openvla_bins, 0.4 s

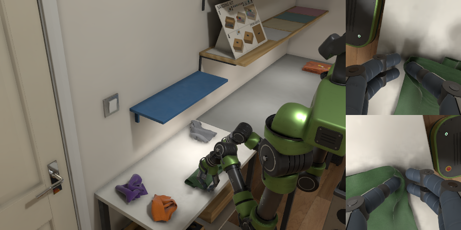R 276 253 1723, 2 88 48, 65 35 -67, 7, tips 0 -13 145, 12 12 146, -12 12 146. L 161 332 1581, 1 88 48, -90 -20 39, 8, tips 0 13 145, 12 -12 146, -12 -12 146. Camera 1093, 1 -87 -50

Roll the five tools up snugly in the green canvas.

132 130 124 127 128 127 46 128 123 128 128 132 128 128 132 128 133 130 125 128 130 128 47 128 133 128 128 123 128 128 123 128
